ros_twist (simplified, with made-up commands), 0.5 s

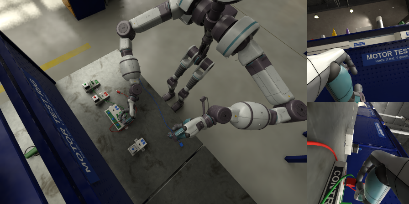R 834 57 937, 94 -4 -35, 13 96 24, 0, tips 21 46 133, 28 63 136, 9 54 88. L 696 347 1267, 66 -38 -65, -74 -17 -65, 18, tips 24 -32 133, 25 -85 135, 9 -55 92. Base. Camera 887 359 1969, -30 -25 -92, -77 64 8

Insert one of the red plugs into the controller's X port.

right_twist: {linear: {x: 0.001, y: -0.002, z: -0.019}, angular: {x: 0.03, y: 0.00, z: 0.00}}
right_gripper: {position: 0.000}
right_thumb: {thumb_x: 0.000, thumb_y: 0.000, thumb_z: 0.000}
right_index: {index_x: 0.000, index_y: 0.000, index_z: 0.000}
right_middle: {middle_x: 0.000, middle_y: 0.000, middle_z: 0.000}
left_twist: {linear: {x: 0.000, y: 0.000, z: 0.000}, angular: {x: 0.00, y: 0.00, z: 0.00}}
left_gripper: {position: 0.018}
left_thumb: {thumb_x: 0.000, thumb_y: 0.000, thumb_z: 0.000}
left_index: {index_x: 0.000, index_y: 0.000, index_z: 0.000}
left_middle: {middle_x: 0.000, middle_y: 0.000, middle_z: 0.000}
cmd_vel: {linear: {x: 0.000, y: 0.000}, angular: {z: 0.000}}
